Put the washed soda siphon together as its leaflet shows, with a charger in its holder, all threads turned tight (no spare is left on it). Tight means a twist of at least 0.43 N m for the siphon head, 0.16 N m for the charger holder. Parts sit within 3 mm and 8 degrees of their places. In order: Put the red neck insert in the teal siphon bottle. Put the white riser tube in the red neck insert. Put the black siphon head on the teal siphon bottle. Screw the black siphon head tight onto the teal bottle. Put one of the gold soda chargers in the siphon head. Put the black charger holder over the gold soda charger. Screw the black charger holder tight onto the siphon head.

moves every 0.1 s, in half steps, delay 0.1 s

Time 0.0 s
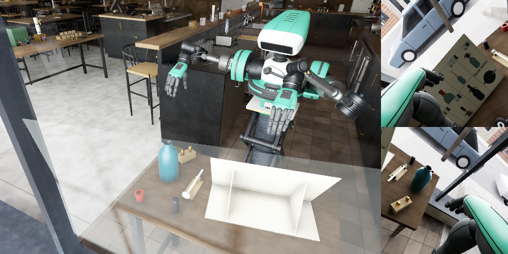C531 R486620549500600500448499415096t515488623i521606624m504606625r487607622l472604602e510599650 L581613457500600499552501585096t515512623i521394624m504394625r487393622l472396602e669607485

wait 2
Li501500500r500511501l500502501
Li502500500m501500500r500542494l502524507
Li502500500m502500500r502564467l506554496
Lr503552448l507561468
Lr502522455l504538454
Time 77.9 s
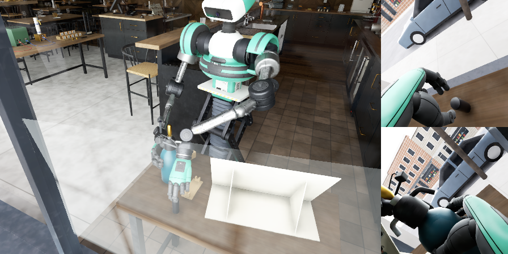C531 R477667470568501427427500432086t515491624i521591626m504592626r487591622l472591609e478639598 L487670422499600500521500598040t515480624i524426626m506426625r490460566l478461559e569592473

hold
L497522501498498499500
L496542500
L497558503
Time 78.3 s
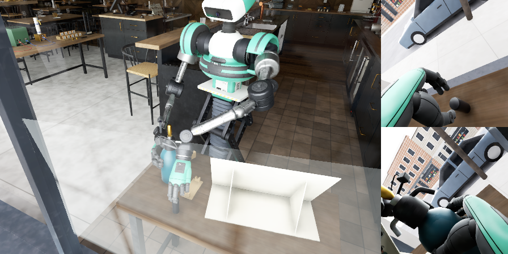C531 R477667470568501427427500432086t515491624i521591626m504592626r487591622l472591609e478639598 L487675422500600499520501598040t515480624i524426626m506426625r490460566l478461559e567595475

L497556501500500500500
L499550502
L500534500t500497500i500504500m500502500
L500516500t500491500i500509500m500508500
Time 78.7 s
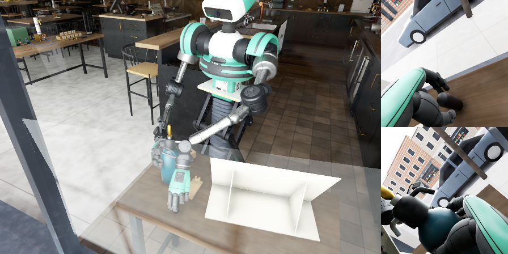C531 R477667470568501427427500432086t515491624i521591626m504592626r487591622l472591609e478639598 L486684422500600500520501598039t515480624i524426626m506426625r490460566l478461559e563600478

Lt500488500i500513500m500511500
L500500500t500489500i500506500m501511500
Lt500502500m500505500
Lt501495499i499504499m500501499
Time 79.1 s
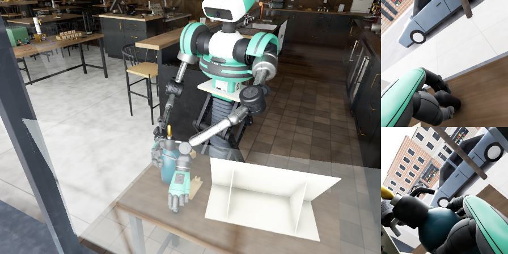C531 R477667470568501427427500432086t515491624i521591626m504592626r487591622l472591609e478639598 L487685422500600499520501598024t515474625i524435626m506435626r490460566l478461559e563600478

Lt501488497i498507498m500503498r500500497l501500498
Lt501486496i499506498m500503498
Lt501486496i499508498m500506498r500500497l501500497
Lr500500497
Lr500500497l501500498
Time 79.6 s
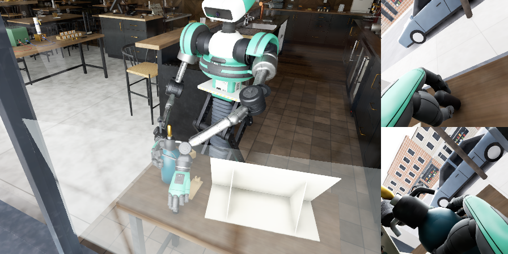C531 R477667470568501427427500432086t515491624i521591626m504592626r487591622l472591609e478639598 L487685422500600499520501598022t515472624i524436626m506435625r490460563l479461557e563600478

Lt502487497r500500497l500500498
hold
Lr500499497l500500498
L500494500
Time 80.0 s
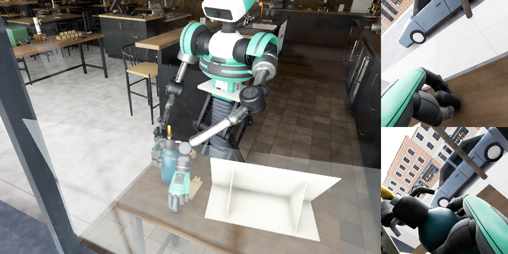C531 R477667470568501427427500432086t515491624i521591626m504592626r487591622l472591609e478639598 L486685422500600499520501598022t515472624i524436626m506435625r490460559l479461554e563600478

L500484500r500499497l500499498
L499464504
L498440510500496500500e521464478
L498414521500494500500r499499499l500499499e528452472
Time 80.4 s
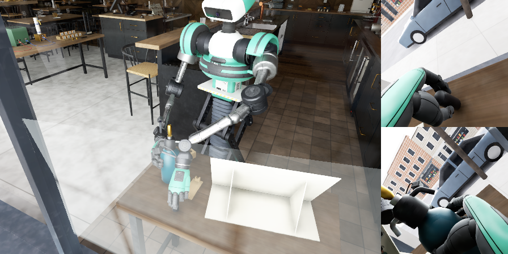C531 R477667470568501427427500432086t515491624i521591626m504592626r487591622l472591609e478639598 L486679423500600499519501598022t515472624i524436626m506435625r490459557l479460552e565597476

L494392536501492498500t503485496i498509498m500507498e527446474
L493380551501490498500t503483495i498510497m500508497r500498499l500499499e526446478
L490378558503490499500t503482495e517450483
L491382563503488499500m499508497e513452488
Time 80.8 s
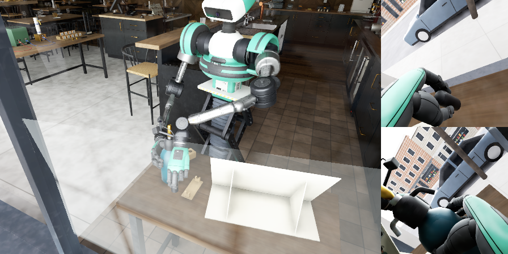C531 R477667470568501427427500432086t515491624i521591626m504592626r487591622l472591609e478639598 L485657432500600499513501599021t515472624i524436626m507435625r490457556l478458551e571586471

L490382565501488498500e503456493
L488384568501488498500e495454496
L487386572501488498500e487454499
L487388577501488498500e475454503
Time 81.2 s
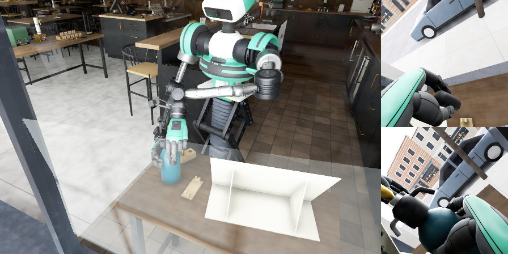C531 R477667470568501427427500432086t515491624i521591626m504592626r487591622l472591609e478639598 L483634445500600499505501600021t515472624i524436626m506436625r490457556l478458551e570577470

L487390578501488498500e472456506
L485394582501488498500e466456510
L485400589501490498500e463456513
L487426583501492498500e462456515
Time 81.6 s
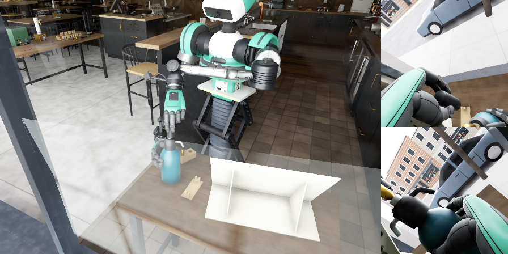C531 R477667470568501427427500432086t515491624i521591626m504592626r487591622l472591609e478639598 L481613461500600498497502600021t515472624i524436626m506436625r490457556l478458551e564569472

L490470565e476462512
L494500538e484474507
L496504516
hold
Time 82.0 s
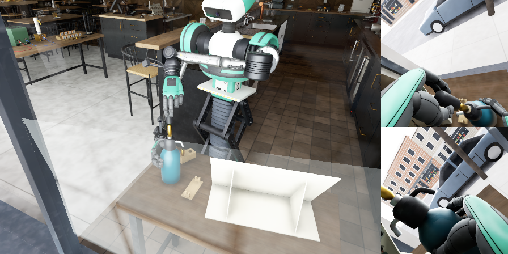C531 R477667470568501427427500432086t515491624i521591626m504592626r487591622l472591609e478639598 L479610470501600498495502600021t515472624i524436626m506436625r490457556l478458551e560563474

hold
hold
L500504500500500504500
L502512501501500509500
L502526501502500507500
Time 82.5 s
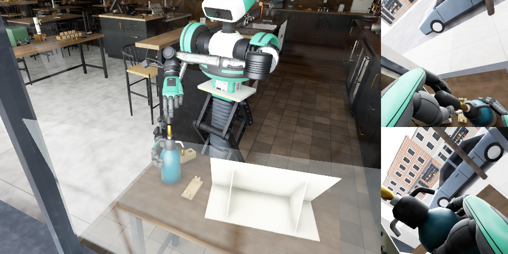C531 R477667470568501427427500432086t515491624i521591626m504592626r487591622l472591609e478639598 L479610470499600499495501600021t515472624i524436626m506436625r490457556l478458551e561564473

L502538501
L500546500
L500544500
L499544502
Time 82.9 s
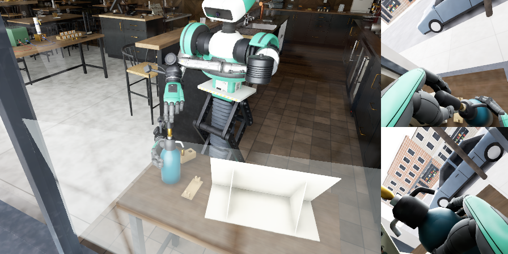C531 R477667470568501427427500432086t515491624i521591626m504592626r487591622l472591609e478639598 L479618470497600500495500600021t515472624i524436626m506436625r490457556l478458551e562568473

L502542501
Rm501498499r499496501 L502534501e503508499
L500520500
L500512500
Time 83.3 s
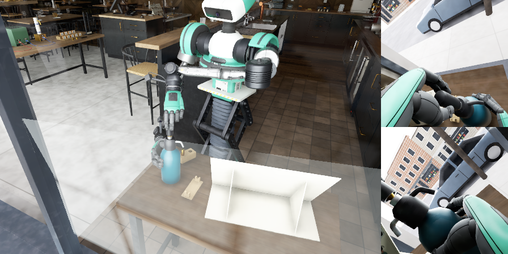C531 R477667470568501427427500432085t515491624i521591626m504592625r487591622l472591609e478639598 L479626470497600500495500600021t515472624i524436626m506436625r490457556l478458551e562571473

Rr500498500 L500512500
L500508500
hold
hold
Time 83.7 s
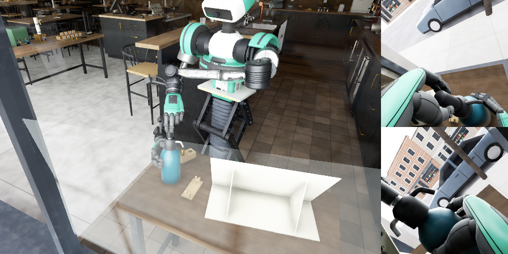C531 R477667470568501427427500432085t515491624i521591626m505592625r487591622l472591609e478639598 L479627470497600499495501600021t515472624i524437626m506436625r490457556l478458551e562571473

L500500500500546500500t502481494
L500500500502592501500
L503500499502618501500e607492473
Rt501512503i500491500m499496500 L503500499500620500500
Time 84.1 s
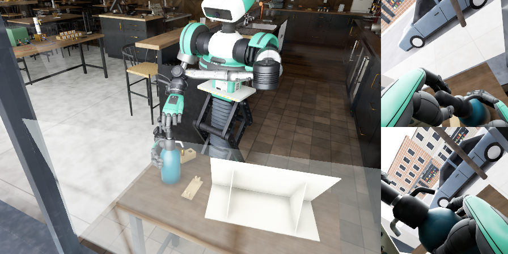C531 R477667470568501427427500432085t515491624i521591626m505592625r487591622l472591609e478639598 L479627470497600501543500590021t515472624i524436626m505436625r490457556l478458551e574571469

L502500501499620502500
L499500502501618503500e571496495
L498500499501608503500
L499498497501596503500
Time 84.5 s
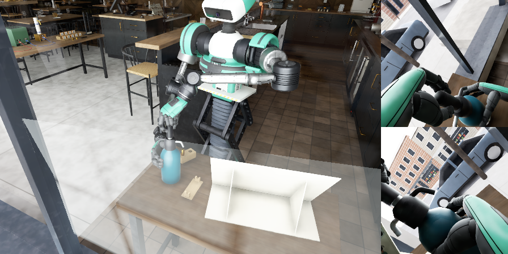C531 R477667470568501427427500432086t514490624i520591626m504592625r487591622l472591609e478638598 L479627470499600502594500534021t515472624i524436626m505436625r490457556l478458551e587570468

L498500499501592503500
L498498499501592503500
L497500501502592501500e465520501
L498500499500598500500
